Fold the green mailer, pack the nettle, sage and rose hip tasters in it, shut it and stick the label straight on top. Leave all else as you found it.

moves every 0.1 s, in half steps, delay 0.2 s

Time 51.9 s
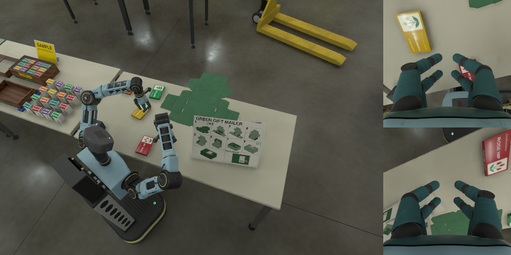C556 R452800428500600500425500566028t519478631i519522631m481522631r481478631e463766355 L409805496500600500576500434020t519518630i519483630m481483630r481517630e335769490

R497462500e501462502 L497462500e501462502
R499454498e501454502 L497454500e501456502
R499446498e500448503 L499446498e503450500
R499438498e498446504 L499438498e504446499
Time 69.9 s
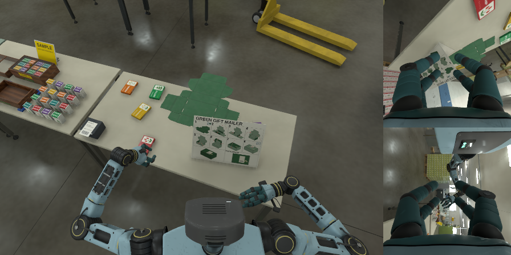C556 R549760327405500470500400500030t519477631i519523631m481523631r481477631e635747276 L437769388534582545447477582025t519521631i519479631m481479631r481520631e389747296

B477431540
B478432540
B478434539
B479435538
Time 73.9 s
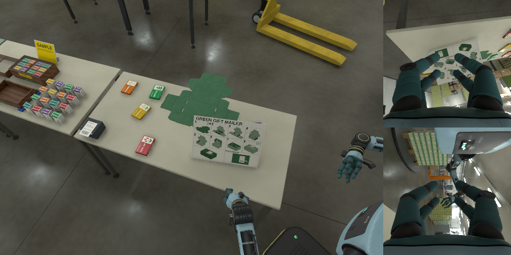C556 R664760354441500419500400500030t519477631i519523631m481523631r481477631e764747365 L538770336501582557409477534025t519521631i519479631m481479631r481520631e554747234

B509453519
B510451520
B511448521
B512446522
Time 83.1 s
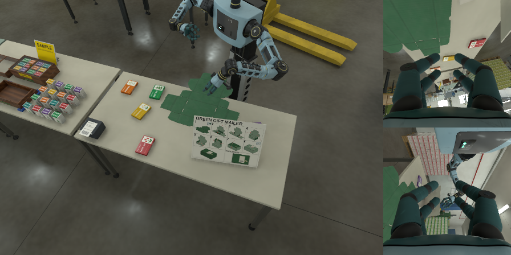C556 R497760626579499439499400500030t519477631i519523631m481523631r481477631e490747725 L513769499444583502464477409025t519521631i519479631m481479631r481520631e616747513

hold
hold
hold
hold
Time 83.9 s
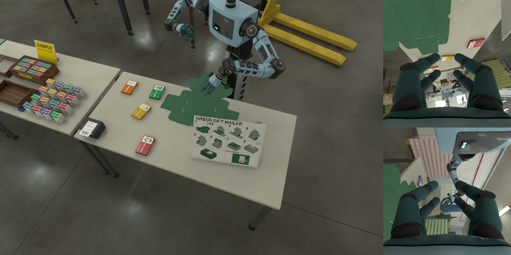C556 R492760626581500441500400500030t519477631i519523631m481523631r481477631e482747726 L510770500444583500466477409025t519521631i519479631m481479631r481520631e613747516

hold
hold
hold
R500546503e502522493 L491542494504500495500
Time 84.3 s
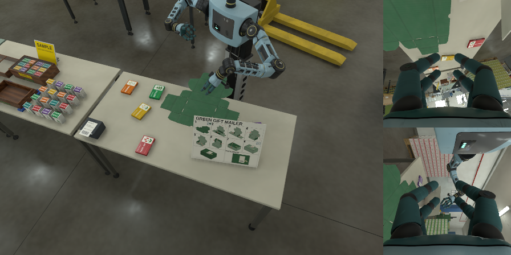C556 R492760626581500441500400500030t519477631i519523631m481523631r481477631e482747726 L511769500443582500466477409025t519521631i519479631m481479631r481520631e613747516

R502592503e509548486 L485586487507500492500
R502626503e519572478 L475618481510500490500
R503634500e515572473 L474626479510500487500
R503636500e511564471 L473626478510500487500
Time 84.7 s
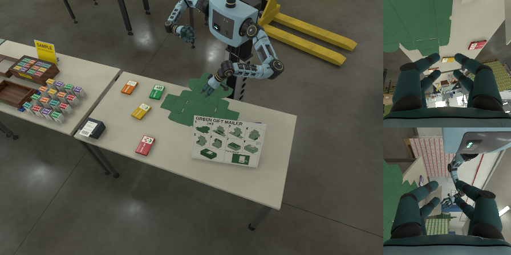C556 R492766626581499441500400501030t519477631i519523631m481523631r481477631e482751725 L509776499445584502466480408025t519521631i519479631m481479631r481520631e611750516

R504634502e508560468 L474626479510500487500
R502634503e512560463 L474626479510500487500
R502634503e514562456 L475626481509500488500
R502634503e515562451 L474626479509500488500
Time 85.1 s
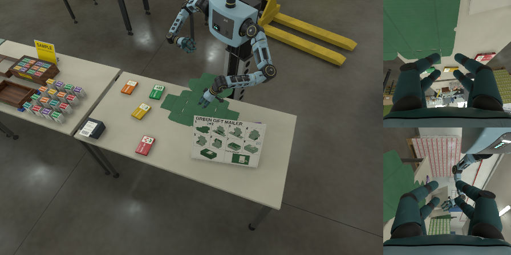C556 R492790626581498441499400501030t519477631i519523631m481523631r481477631e485764719 L504798495452587509464490407025t519521631i519479631m481479631r481520631e602758517

R504634502e513562445 L475620481509498488500
R503634500e511560439 L483584488506498491500
R501626502
R504588502
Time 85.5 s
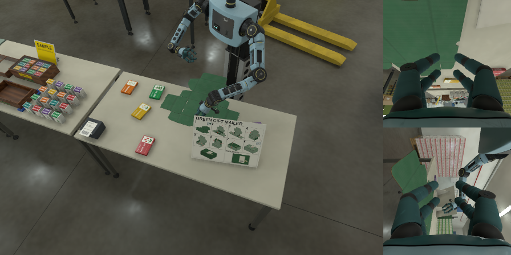C556 R492814626581498441499400501030t519477631i519523631m481523631r481477631e488775710 L500821491459590515463499407025t519521631i519479631m481479631r481520631e589765520

L503500500
hold
hold
hold
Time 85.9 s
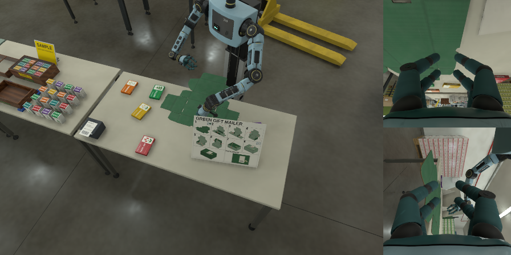C556 R492831626581498441499400501030t519477631i519523631m481523631r481477631e489783701 L499826490461591516464500407025t519521631i519479631m481479631r481520631e586766521

hold
hold
R498500501
hold
hold
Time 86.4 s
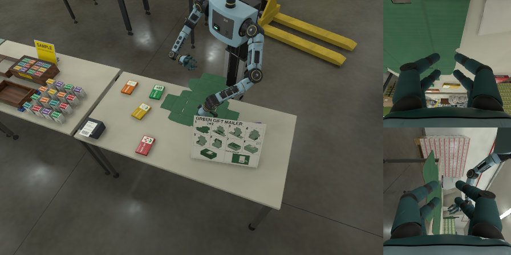C556 R492832626581500441500400500030t519477631i519523631m481523631r481477631e489783701 L499826490461591516464500407025t519521631i519479631m481479631r481520631e586766521

hold
R512532499t500502499i500498499m500498499r500502499 L503536500
R524566492t500501500 L502572499
R539586482500502500500t500504499i500493498m500493498r500507498 L501590502
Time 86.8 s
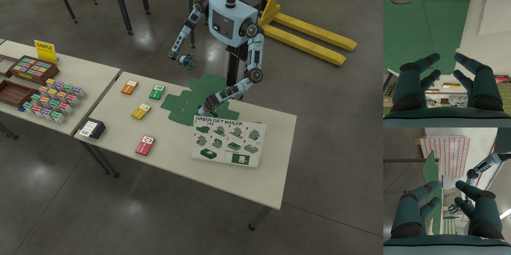C556 R492832626581500441500400500030t519477631i519523631m481523631r481477631e489784700 L499826490461591516464500407025t519521631i519479631m481479631r481520631e585767521

R552582473t500499500i500500501m500500501r500500501 L502580499
R568558460t500504499i500494499m500494499r500506499 L503562500
R578534453t500500501i500502501m500502501r500498501 L503544500
R572516455 L504526502
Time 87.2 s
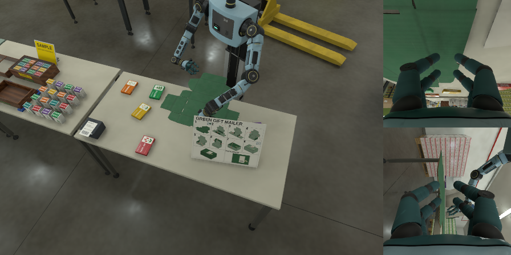C556 R497844624580499441499400501024t519479631i519519630m481519630r481481630e491789692 L499839490461591516464501407025t519521631i519479631m481479631r481520631e581770524

R558506461 L504522502
R542502466t500499500e513504500
R532500473t500506500i500495500m500495500r500505500 L503522500502502499500
R519500483i500495500m500495500r500505500
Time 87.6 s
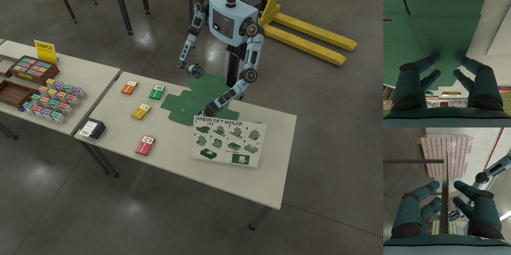C556 R510849616580499441500400501025t519479631i519520631m481520631r481480631e497792688 L499843490460590515464499407025t518521631i519480630m481479631r481520631e578770525

Rt500506500i500495500m500495500r500505500
Rt500506500i500495500m500495500r500505500 Lm500502500r500499500
Rt500506500i500495500m500495500r500505500 Lt500497499i500505499m500507498r500493498
Rt500506500i500495500m500495500r500505500 Lt500494498i500510497m500511496r500489496
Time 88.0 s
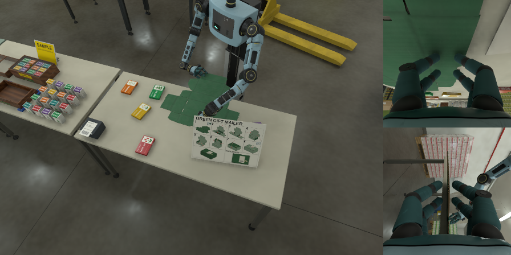C556 R514849613580500441500400501015t519485631i519516631m481516631r481484631e498792688 L499843490461591515464500407025t518520631i519479630m481479631r481520631e578770525

Rt500506500i500495500m500495500r500505500 Lr500490497
Rt500506500i500495500m500495500r500505500 Li500509498m500506498r500494498
R501492494503500500500i500495500m500495500r500505500 Li500507499m500501500r500499500
R498450491514500495500t500501499i500500499m500500499r500505500 Lt501498501i500503501m500498501r500502501
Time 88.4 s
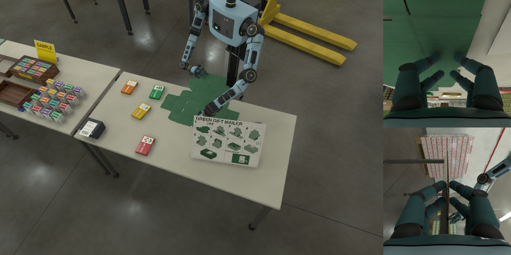C556 R514849613580500441500400501003t519492632i519511631m481511631r481489631e498792688 L499843490461591515464500407021t518518629i519481629m481488628r481512628e578770525

R496404485526500491500t500511494i500486493m500487493r500512494 Lt501500502i500501502m500496502r500504502
R492370476533500487500t500519489i500473484m500474485r500524485 Li500499502m500495502r500505502
R490358467535500486500t500524484i500464474m500466476r500533475 Lt501501501m500495501r500505501
R486356458535500483500t500523485m500467477e456458548 Lt501501501i500498501m500496501r500505501
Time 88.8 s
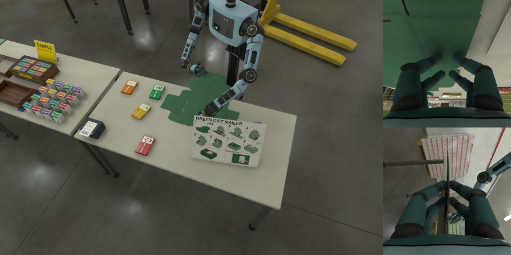C556 R514842612581502441498400493000t519495631i519510631m481509631r481493631e497790694 L499843490461591515463499407016t518517629i519484629m481488628r481512629e578770525

R484356452535500483500m500468478e449462529 Lt501502501i500497502m500497501
R480360445535502483500i500465476e443468508 Li500496502m500497501
R479364440535502483500 Lr500502501
R476368433533502484500
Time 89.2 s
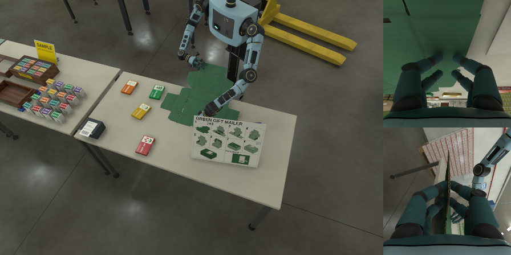C556 R512817607581509442490405471000t519496630i519509631m481506630r481494631e491782704 L499843490461591515463499407016t518518630i519485629m481483630r481517630e578771525

R474370424533500484500
R471376416535500486500 Lm500499500r500501500
R469380410536500485500t499522486i500465475m500469478 Li500495502
R465388406536502485500
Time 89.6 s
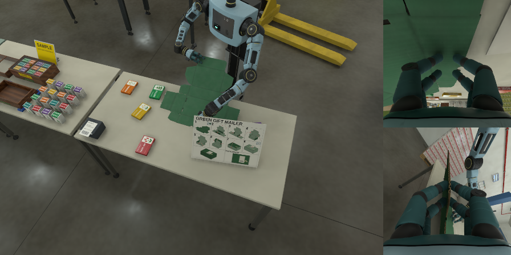C556 R507791595582515445481416449000t519497630i519509631m481506630r481493631e477778697 L499843490461591515463499407016t518518630i519485629m481481631r481519631e578770525

R465392401535502486500 Lt501502501
R463400395535502486500
R462406391535502486500
R458414386535502486500
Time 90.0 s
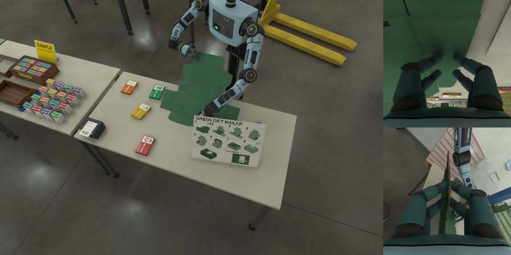C556 R502774582583519448474430433000t519496630i519509631m481506630r481493631e468778683 L499843490461591515463499407016t518518630i519485629m481481631r481519631e578770525

R457420382535502486500t500521487r500533475
R455428376535502486500
R454436374535502486500
R454440371535502486500
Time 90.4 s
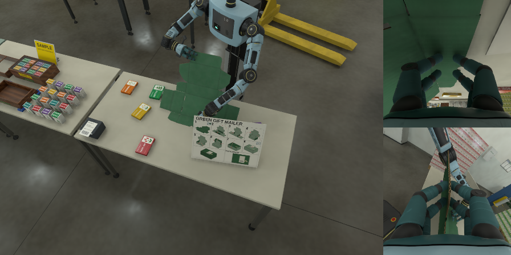C556 R494758563586522453469449419000t519496630i519509631m481506630r481493631e460771659 L499843490461591515463499407016t518517629i519485629m481481631r481519631e578770525

R456448377531502488500
R470464415522504493500
R486484455i500464474m500470479 Li500496502
hold
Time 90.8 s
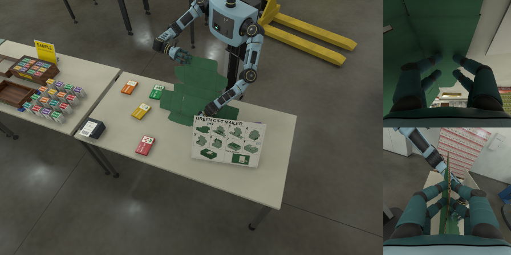C556 R486747541588524459466471410000t519496630i519509631m481506630r481494630e460755633 L499843490461591515463499407016t518517629i519485629m481481631r481519631e578770525

hold
R500502497 Li500497502
Lm500501500r500499500
Li500497502
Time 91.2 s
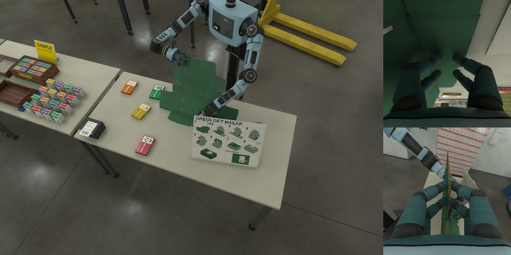C556 R484745536588525459465476410000t519496630i519509631m481506630r481494630e461750628 L499843490461591515463499407016t518517629i519485629m481481631r481519631e578770525

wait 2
R515518536488500504500e481536547
R530534575477500510500 Li500496502m500499500
R542550607470500513500 Lr500501500
R545556614467498513500
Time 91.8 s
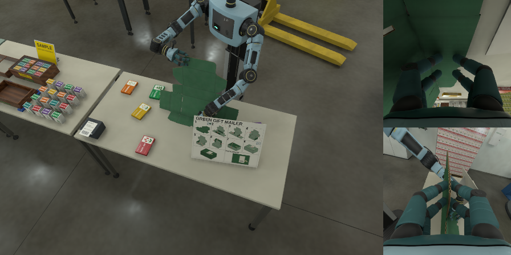C556 R484745537587525458464474410000t519496630i519509631m481506630r481494630e460752630 L499843490461591515463499407016t518517629i519485629m481482631r481518631e578770525

R544562610467498513500
R544566607467496513500t499520488r500533474 Li500497502m500501500r500499500
R543572603467496513500 Lt501501502i500498502m500502500
R541578600467498513500e533542628 Lt501501501r500498499
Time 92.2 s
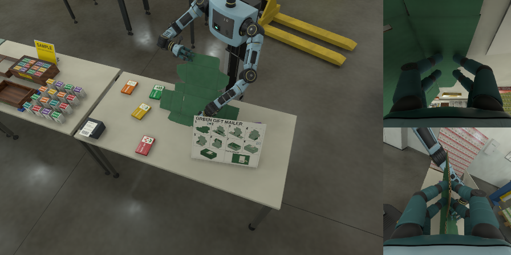C556 R492754557585523453466455417000t519496630i519509631m481506630r481494630e458767653 L499843490461591515463499407016t518517629i519485629m481481631r481519631e578770525

R540584595467498513500
R539588591465498514500 Li500497502r500500499
R537594585467498516500 Lt500502501m500499500r500501500
R535598582468498514500 Li500496502
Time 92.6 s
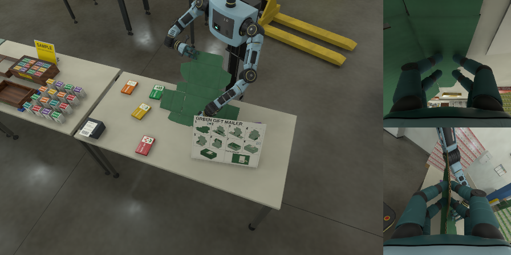C556 R499766575583519448471437429000t519496630i519509631m481506630r481494630e464776676 L499843490461591515463499407016t518517630i519485629m481482631r481517630e578770525

R534604577468498514500 Lr500501501
R533606573468498514500 L503512500m500499500r500501501
R529614564468498514500 L503472500
R525620556468498514500 L502426503i500495502m500499500r500501500
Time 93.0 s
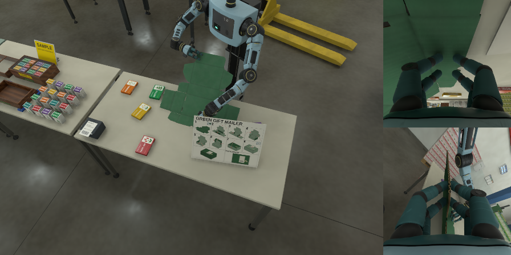C556 R505783591582515445477421443000t519496630i519509631m481506630r481494630e474778695 L499843490461591515463499407016t518518629i519485629m481482631r481518630e578770525

R526622553467498516500i500464473r500533474 L498388517500500500500t501501501
R525622556467500516500e552516515 L496382544499500498500t501501501i500497501m500498501r500502501
R523626553467500516500e547522499 L488412583499500496500r500501500
R517628545468500514500e544530482 L481450613500500493500t500501500m500499500
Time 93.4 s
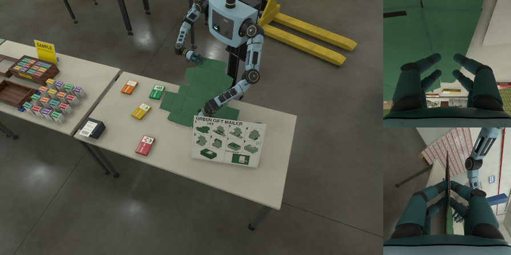C556 R509803601581510443484410460000t518496630i519508631m481506630r481494630e485780704 L498833490461591515464500407022t518519631i519481631m481481631r481519631e584769523

R514632535468500514500e539536462 L479486630498502491500
R511630527468500514500 L481506636500502493500
R510620520471500515500 L483518639500502493500
R511604517475500514500 L487530631
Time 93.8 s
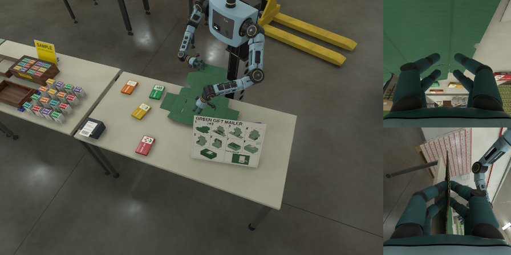C556 R512826609581504441491402480000t518496630i519508631m481506630r481494630e494785702 L496822507465593513464499407025t519521631i519479631m481480631r481520631e588768522

R509580511483500511500 L493556593500500497500
R506558508488500507500 L498580547
R504534505494500505500 L501590514
L501582502
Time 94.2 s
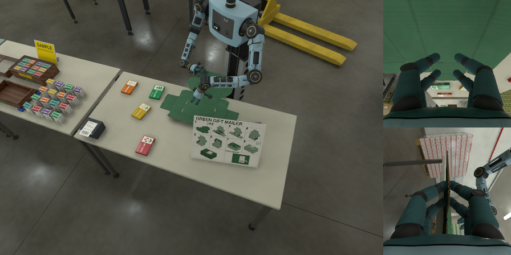C556 R514845612580500440498400497000t518496630i519508631m481507630r481494630e498791691 L493828529468594512463500407025t519521631i519479631m481480631r481520631e587773526

L501564502
L503546500
L503526500
L504524502
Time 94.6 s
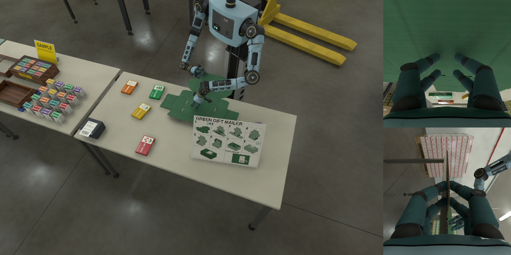C556 R514849612580499440500400501000t518496630i519508630m481507630r481494630e498792688 L493842531468594513463501407025t519521631i519479631m481480631r481520631e586777530

hold
hold
R499456496520500493500
R498408491537500486500 Lt500500501
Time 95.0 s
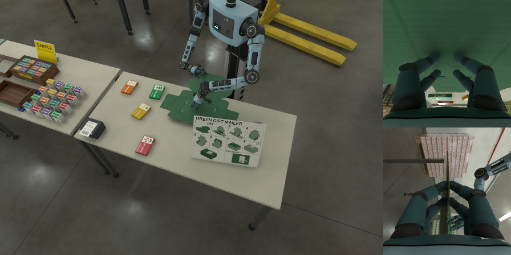C556 R514849612580500440500400501000t518496630i519508631m481507630r481494630e498792687 L493843531468594512464500407025t519521630i519480630m481480631r481520631e585777530

R495372481549502482500e472452592
R491362469551502478500e458450573 Li500500502
R487364460553502477500
R484366449552500475500 Lt500499501i500499502
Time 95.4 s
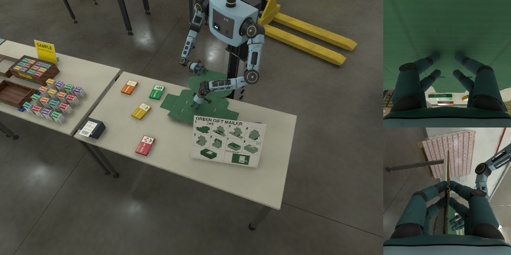C556 R514837611580506440495402483000t518496630i519508630m481507630r481494630e497787698 L493843531468594512464499407025t519521630i519480630m481480631r481520631e585777530

R478372439552500475500
R476378430552500475500 Li500498502
R472386421553502477500 Lt500498501
R467394412551502478500 Li500498502
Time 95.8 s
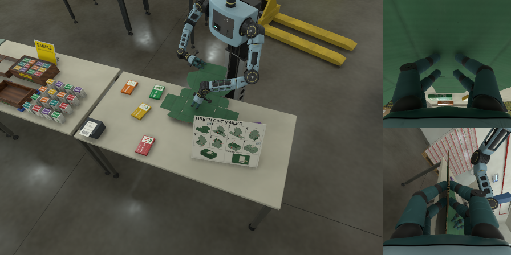C556 R511814604581514443482414453000t518496630i519508630m481507630r481494630e486781703 L493843531468594512464499407025t519521631i519480630m481480631r481520631e585777530

R464402404551502478500
R461412396551500478500 Lt500499501i500499502
R458422389551500478500
R456430383551502478500t500520489
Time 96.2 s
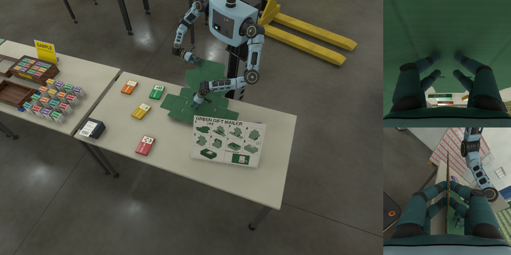C556 R505796589583521449471437428000t518496630i519508630m481507630r481494630e475780692 L493843531468594512464499407025t518520631i519479631m481480631r481520631e585777530

R454442377553502480500 Li500499502
R451454374553502480500
R450464369553502480500
R454470377548502481500
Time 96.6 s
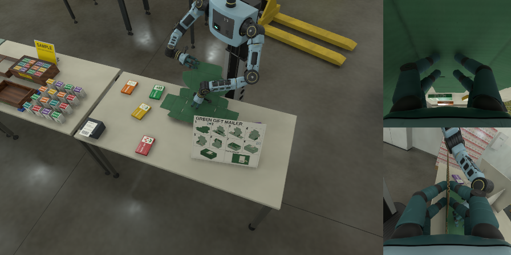C556 R497784570587524456465467412000t518496631i519508630m481507630r481494630e466778668 L493843531468594512464499407025t518520631i519480631m481480631r481520631e585777530

R469480413533502487500
R483486455516502495500
Li500499502
hold
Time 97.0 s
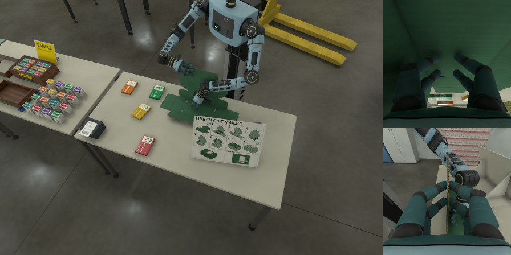C556 R489779549590526465464500407000t518495631i519508630m481506630r481494630e464768641 L493843530468594512464500407024t519520631i519479631m481480631r481520631e585777530

hold
Rt500524485i500466476m500468477r500532477
hold
R506490501496502501500 Lt500499500
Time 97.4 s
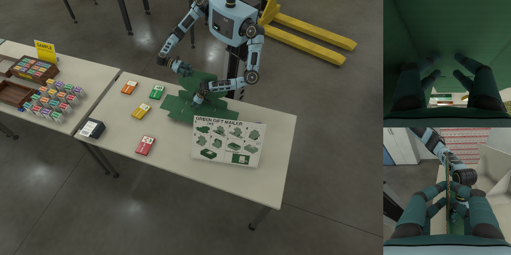C556 R488779549590526465463501407000t518495631i519508630m481506630r481493630e464768641 L493843530468594512464499407024t519521632i519480631m481480631r481520631e585777530

R518498537479502506500e491522554
R534508577464500512500 Li500497501
R547518610453500518500
R551528619449500519500 Lt500499500
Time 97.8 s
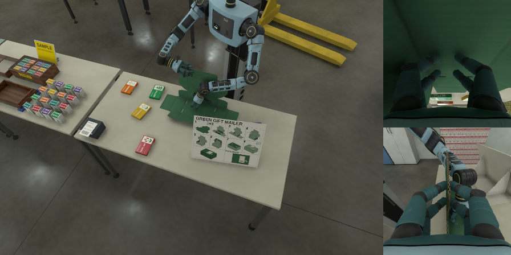C556 R489779550589526463462498407000t518496631i519508630m481506630r481494630e463769644 L493843530468594512464500407024t519521631i519480631m481480631r481520631e585777530

R552540617449498519500
R551550612449498519500
R548560609450498521500
R547568605450498521500 Li500496502
